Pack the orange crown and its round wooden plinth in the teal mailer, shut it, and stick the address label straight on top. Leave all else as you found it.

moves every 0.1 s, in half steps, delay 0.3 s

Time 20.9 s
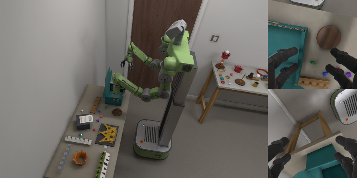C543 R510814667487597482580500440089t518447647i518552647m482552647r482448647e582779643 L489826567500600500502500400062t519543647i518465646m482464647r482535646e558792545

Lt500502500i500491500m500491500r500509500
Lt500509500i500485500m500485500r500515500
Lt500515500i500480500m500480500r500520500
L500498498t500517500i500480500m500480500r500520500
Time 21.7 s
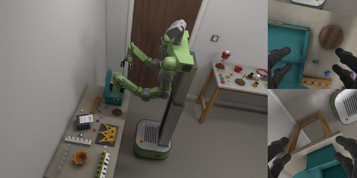C543 R510814667487597482580500440089t518447647i518552647m482552647r482448647e582779643 L489826568500600500502500400091t519554647i518447647m482447647r482553647e557791546

hold
Li500499500
hold
hold
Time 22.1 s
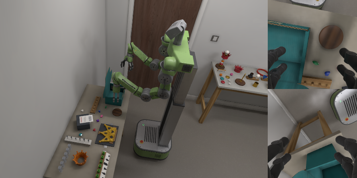C543 R510814667486597482580500440089t518447647i518552647m482552647r482448647e582779643 L489826567500600500502500400103t519559647i518441647m482440647r482560647e557791546

hold
L505502490500502500500t500499500m500501500
L507506476500506500500t500495500i500506501m500507501r500494501
L515510457500510500500t500499500i500501500m500502500r500499500
L518514439500512500500t500498500i500503500m500504500r500497500
L522522431500514500500t500495501i500508501m500508501r500492501
L520530435500514500500t499500500i500501500m500501500r500499500
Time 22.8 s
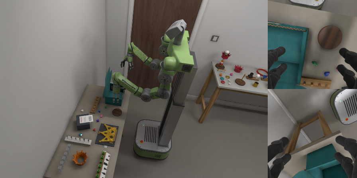C543 R510814667486597482580500440089t518447647i518552647m482552647r482448647e582779643 L489827566500600500500500400101t519558647i518441647m482441647r482559647e558792545

L515544451500512500500t500503499i500497499m500496499r500502499
L510556469500508500500t500504499m500494499
L505566486
L502572496
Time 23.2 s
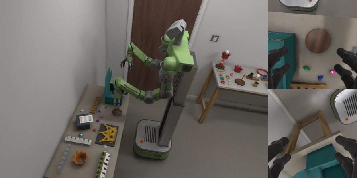C543 R510814667486597482580500440089t518447647i518552647m482552647r482448647e582779643 L493831553500600500491500400091t519554648i518447648m482448647r482553648e564795540

L502572500r500501500
L502564500
L502548500
L502530498
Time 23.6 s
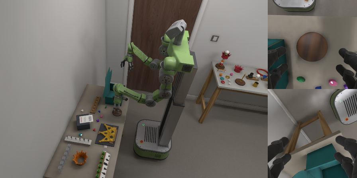C543 R510814667487597482580500440089t518447647i518552647m482552647r482448647e582779643 L494844549500600501487501401100t518558647i518442647m482442646r482557646e568801539

hold
L502502498
hold
hold
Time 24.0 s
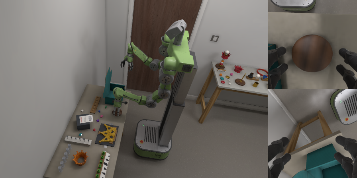C543 R510814667486597482580500440089t518447647i518552647m482552647r482448647e582779643 L494855549500600500487500401100t518558647i518442647m482442646r482558647e569804539

L502506500
L500514500
L500520498
L500522498
L502520498
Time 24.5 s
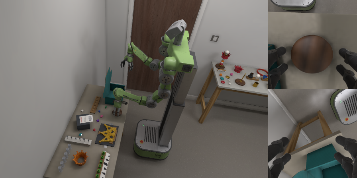C543 R510814667486597482580500440089t518447647i518552647m482552647r482448647e582779643 L494856549500600500487500401100t518558647i518442647m482442646r482558647e570804539

L502512500
L502504500
hold
hold
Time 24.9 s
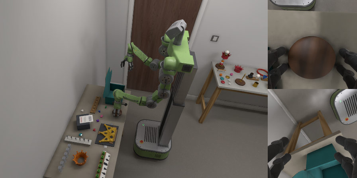C543 R510814667486597482580500440089t518447647i518552647m482552647r482448647e582779643 L494860549500600500487500401100t518558647i518442647m482442646r482558646e570805539

Lt500497500i500503500m500503500r500496500
Lt500495500i500506500m500506500r500494500
Lt500495500
Li500506500m500506500r500493500
Li500507501m500506501r500493501
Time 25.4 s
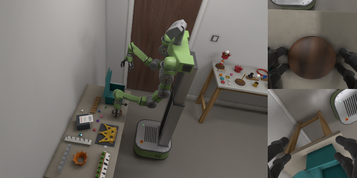C543 R510814667486597482580500440089t518447647i518552647m482552647r482448647e582779643 L494860549500600500487500401100t518557647i518442646m482442646r482559646e570805539

L504504498t500498500i500507501m500507501r500493501
Lt500498500r500493501
Lt500497500i500506500
Lt500497500m500505500
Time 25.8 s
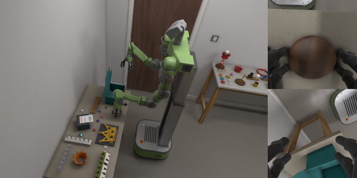C543 R510814667486597482580500440089t518447647i518552647m482552647r482448647e582779643 L494860549500600501487500401090t518553646i518447646m482448646r482553646e570805539

Lt500501500i500501500m500501500r500494500
Lt500498500i500504500m500504500r500495500
Lt500494500i500510500m500510500r500490500
L504504498r500490501
L504494498t500494500i500512500m500511500r500488500
L504478498
L502450498i500510500m500509500r500489500
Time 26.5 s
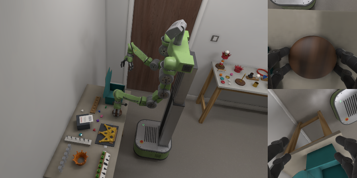C543 R510814667486597482580500440089t518447647i518552647m482552647r482448647e582779643 L494860549500600501487501401085t518551646i518450646m482450646r482551646e570805539

L502428500
L500412500
L502408500
L500410504
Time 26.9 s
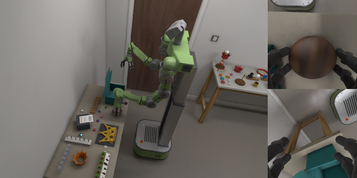C543 R510814667487597482580500440089t518447647i518552647m482552647r482448647e582779643 L494854549500600500487500401084t519551646i518451646m482451646r482550646e570804539

L499418512
L496432528
L495448546
L492466566
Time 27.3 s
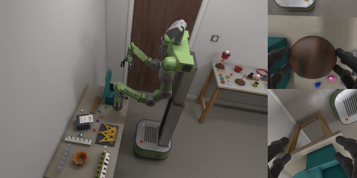C543 R510814667486597482580500440089t518447647i518552647m482552647r482448647e582779643 L494836549499600500487500401084t519551646i518451646m482451646r482550646e567799539

L491482584
L488492593
L488498597
L488498599
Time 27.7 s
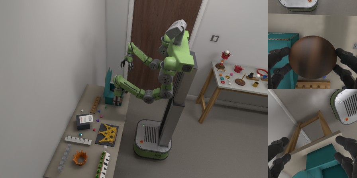C543 R510814667486597482580500440089t518447647i518552647m482552647r482448647e582779643 L492827560500600500487500401084t519551646i518451646m482451646r482550646e563793542

L490496600
L490496596
L491496586
L492496564
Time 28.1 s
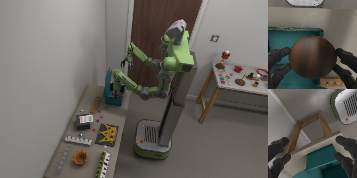C543 R510814667487597482580500440089t518447647i518552647m482552647r482448647e582779643 L489826580500600500487500401084t519551646i518451646m482451646r482550646e556791550

L495496542
L499498518
hold
hold
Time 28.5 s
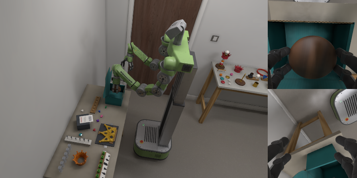C543 R510814667486597482580500440089t518447647i518552647m482552647r482448647e582779643 L487826596500600500487500401084t519551646i518451646m482451646r482550646e549790558

hold
hold
hold
hold
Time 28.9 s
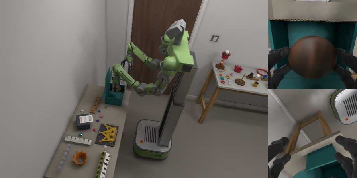C543 R510814667486597482580500440089t518447647i518552647m482552647r482448647e582779643 L487826598500600500487500401084t519551646i518451646m482451646r482550646e548790560

L502498496
hold
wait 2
L494520502
L486546503500502500500
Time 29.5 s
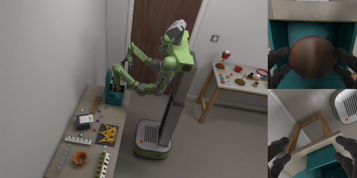C543 R510814667487597482580500440089t518447647i518552647m482552647r482448647e582779643 L487826598500600500487500401084t519551646i518451646m482451646r482550646e549790560

L486568503
L492578502500502502500
L498582500
L502582498
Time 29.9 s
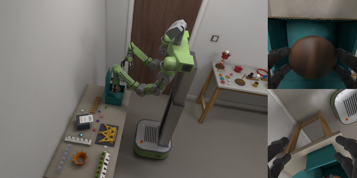C543 R510814667486597482580500440089t518447647i518552647m482552647r482448647e582779643 L485830598500600500487500401084t519551646i518451646m482451646r482550646e548792560

L502574498
L504564496
L502546498
L502532498
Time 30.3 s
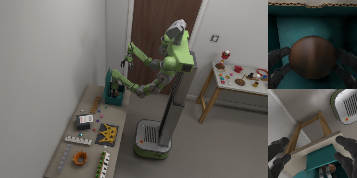C543 R510814667486597482580500440089t518447647i518552647m482552647r482448647e582779643 L484847599500600500486500401084t519551646i518451646m482451646r482550646e549796559

L500516498
L502510498t500495500i500508500m500507500r500492500
Lt500498500i500503500m500502500r500497500
Lt500501500i500499500m500499500r500501500
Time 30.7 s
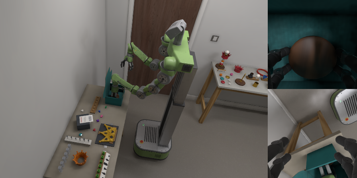C543 R510814667486597482580500440089t518447647i518552647m482552647r482448647e582779643 L484858599500600500486500401084t519551646i518451646m482451646r482550646e550798558

Lt500501500i500499500m500499500r500501500
Lt500502500i500498500m500498500r500502500
Lt500503500i500498500m500498500r500502500
Lt500505500i500494500m500494500r500505500
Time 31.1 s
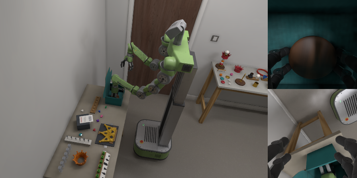C543 R510814667486597482580500440089t518447647i518552647m482552647r482448647e582779643 L484859599500600500486500401086t519551646i518450646m482450646r482551646e550798558

Lt500507500i500491500m500491500r500508500
Lm500493500r500506500
Li500496500
hold
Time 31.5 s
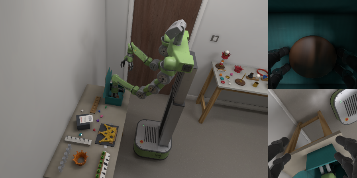C543 R510814667486597482580500440089t518447647i518552647m482552647r482448647e582779643 L484859599500600500486500401092t519555646i518447646m482447646r482554646e550798558

hold
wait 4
L502484498
L502464498
L500432498
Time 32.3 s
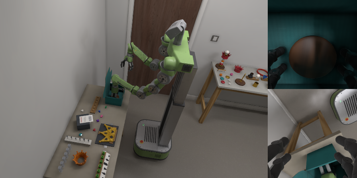C543 R510814667486597482580500440089t518447647i518552647m482552647r482448647e582779643 L484859599500600500486500401104t519560646i518440646m482440646r482560646e550798558

L502408498
L502396492
L503400480t500501500i500499500m500499500r500501500
L503416456500500502500t500506500i500494500m500493500r500507500
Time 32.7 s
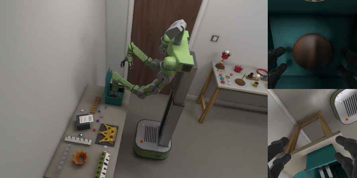C543 R510814667487597482580500440089t518447647i518552647m482552647r482448647e582779643 L484850598499600500486500401104t519560646i518440646m482440646r482560646e550797558

L504438432t500508501i500488500m500488500r500512500
L508462408500500504500t500509501i500488500m500488500r500512500
L507474390500500506500t500507500
L507484382500500508500t500505499m500497500
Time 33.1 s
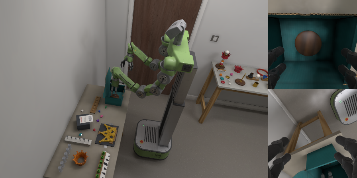C543 R510814667487597482580500440089t518447647i518552647m482552647r482448647e582779643 L484831593498600501486500401112t519564646i518436646m482436647r482564646e549794558

L505486382500500508500
L499490384500498506500t500502500
L489492385500498506500
L479498389500500508500
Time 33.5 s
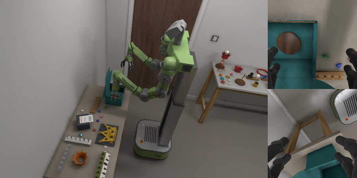C543 R510814667486597482580500440089t518447647i518552647m482552647r482448647e582779643 L485826572493600502486501401126t519573646i518426646m482426646r482574646e555795548

L471502390500500508500
L460508393500498508500
L454510397500498508500
L448512399499500510500
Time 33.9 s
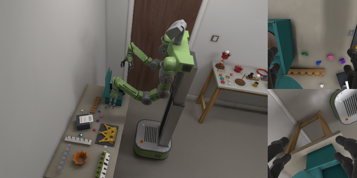C543 R510814667486597482580500440089t518447647i518552647m482552647r482448647e582779643 L482825549488599502486501401126t519574647i518426646m482426646r482574646e559797540

L446514401499500510500
L444514400499498510500
L444514400500498508500
L444514404500500508500
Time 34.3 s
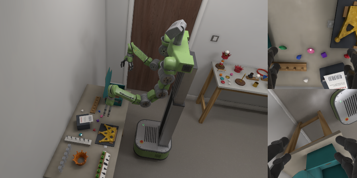C543 R510814667486597482580500440089t518447647i518552647m482552647r482448647e582779643 L472827528482598503487501401126t519574647i518426646m482426646r482574646e554798534

L447512411499500510500
L462508432
L477504457500498506500
L489500481
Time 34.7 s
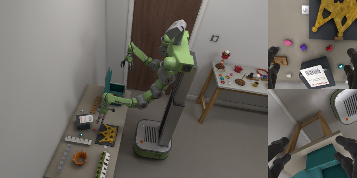C543 R510814666486597482580500440089t518447647i518552647m482552647r482448647e582779643 L460831508478597503487501401126t519574647i518426646m482426646r482574646e546795526

L498498496
hold
hold
hold
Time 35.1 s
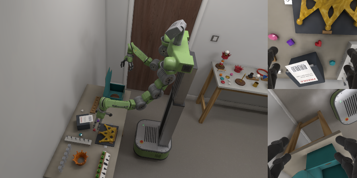C543 R510814666486597482580500440089t518447647i518552647m482552647r482448647e582779643 L455832499475597504488500401126t519574647i518426646m482426646r482574646e542793521

hold
L502500502
hold
hold
hold
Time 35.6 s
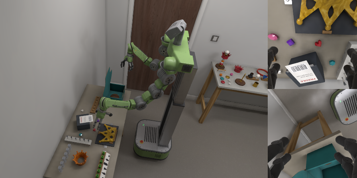C543 R510814666487597482580500440089t518447647i518552647m482552647r482448647e582779643 L456832499474597503488500401126t519574647i518426646m482426646r482574646e542793522

B500502500
B500508500
L502498500 B500518500
B501529499
B501538499
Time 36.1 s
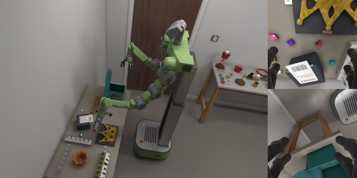C543 R510814666486597482580500440089t518447647i518552647m482552647r482448647e582779643 L456832499474597503488500401126t519574647i518426646m482426646r482574646e542793521

B501546499
B501552499
B502558498
B502561498
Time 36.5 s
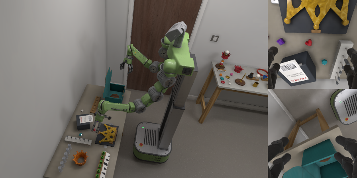C543 R508814655486597482580500440089t518447647i518552647m482552647r482448647e581779633 L454832488474597503488500401126t519574647i518426646m482426646r482574646e540793511

B501563498
B501564498
B502563498
B502561499
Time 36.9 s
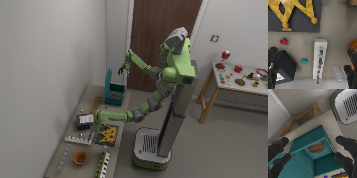C543 R505814631486597482579500439089t518447647i518552647m482552647r482448647e578779610 L449832465474597503487500401126t519574647i518426646m482426646r482574646e536793489

B501556499
B501551499
B501544499
B501536499
